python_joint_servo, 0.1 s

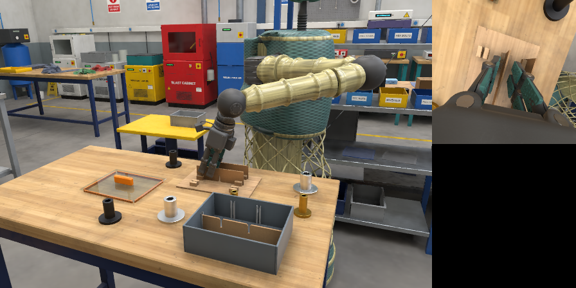R joints 95 -22 -83 116 -105 67 40, 517 -602 930, -22 -26 -94, -76 65 0, 26. Torso joints 618. Base. Camera 1485 -887 1362, -90 29 -33, 31 95 -2
arm.servo_j([1.660, -0.377, -1.441, 2.024, -1.828, 1.172, 0.696])
arm.gripper.move(0.026)
torso.move(0.618)
base.move(0.000, 0.000, 0.000)

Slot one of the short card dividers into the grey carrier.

arm.gripper.move(0.000)
